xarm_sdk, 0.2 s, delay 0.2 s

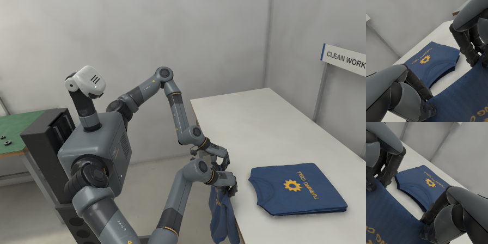R 540 -60 919, 11 11 -99, 98 15 12, 2, tips 13 34 125, 24 51 125, 6 53 126, -13 49 121. L 543 71 919, 11 -10 -99, -98 14 -12, 3, tips 19 -34 124, 24 -54 126, 6 -52 126, -13 -48 121. Base. Camera 414 -711 1655, -3 86 -51, 99 -3 -11
right.set_servo_cartesian([540.3, -60.0, 919.0, 172.9, -5.0, 99.5])
right.set_gripper_position(15)
right.move_thumb(13.3, 34.0, 124.5)
right.move_index(23.8, 50.9, 125.0)
right.move_middle(5.6, 53.4, 125.8)
right.move_ring(-12.7, 48.6, 121.3)
left.set_servo_cartesian([542.6, 70.7, 918.6, -173.1, -4.5, -98.8])
left.set_gripper_position(22)
left.move_thumb(19.0, -34.0, 124.5)
left.move_index(24.0, -53.5, 125.7)
left.move_middle(5.6, -52.5, 125.6)
left.move_ring(-12.7, -48.2, 121.4)
base.move(0.0, 0.0, 0.0)

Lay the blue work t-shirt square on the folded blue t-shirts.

right.set_servo_cartesian([540.3, -60.0, 918.9, 173.0, -5.0, 99.5])
right.set_gripper_position(0)
right.move_thumb(19.2, 58.7, 115.8)
right.move_index(23.0, 38.9, 120.5)
right.move_middle(5.6, 45.2, 122.2)
right.move_ring(-12.2, 48.0, 121.2)
left.set_servo_cartesian([543.4, 71.1, 918.3, -173.1, -4.5, -98.9])
left.set_gripper_position(0)
left.move_thumb(19.0, -56.8, 115.8)
left.move_index(23.0, -38.7, 119.6)
left.move_middle(5.6, -44.5, 121.4)
left.move_ring(-12.2, -48.1, 121.3)
base.move(55.3, -0.1, 0.0)
